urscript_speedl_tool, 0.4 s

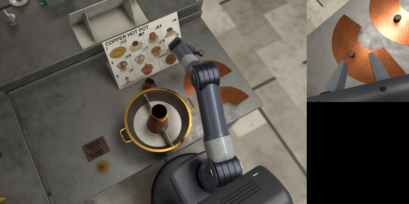R 271 1321 735, 57 82 2, 4 0 -100, 44. Base. Camera 2195, 2 93 37, 100 -3 0

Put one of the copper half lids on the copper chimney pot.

speedl(in_tool([0.022, -0.055, 0.097, 0.18, 0.03, -0.26]), a=5)
rq_move(153)
set_base([0.000, 0.000, 0.000])
